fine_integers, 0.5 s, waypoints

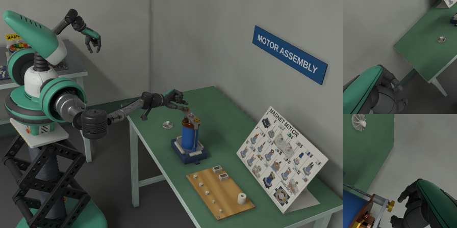R 536 -452 246, 69 -64 -33, 68 74 -1, 19, tips 15 23 124, 15 71 126, 7 44 74, -10 40 66, -22 39 60. L 410 183 338, -1 0 -100, -91 42 1, 8, tips 15 -31 124, 15 -63 126, 7 -44 74, -10 -40 66, -22 -39 59. Base. Camera -489 -1546 1161, 55 64 -54, 77 -63 3
53561,-45199,24555,6985,18091,-5063,1918,1479,2302,12411,1499,7066,12576,657,4373,7425,-975,4015,6573,-2161,3905,5959,41006,18304,33836,16952,-26382,-100,761,1536,-3100,12412,1534,-6331,12554,672,-4391,7434,-965,-4034,6616,-2162,-3917,5933,0,0,0

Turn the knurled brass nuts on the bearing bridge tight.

53799,-45315,23023,6984,18005,-5010,1891,1478,2250,12449,1529,7036,12575,652,4343,7399,-978,4028,6577,-2095,3935,5875,41033,18324,33827,16953,-26381,-99,732,1539,-3127,12418,1485,-6242,12498,670,-4386,7427,-964,-4028,6614,-2122,-3890,5872,3,-12,-4
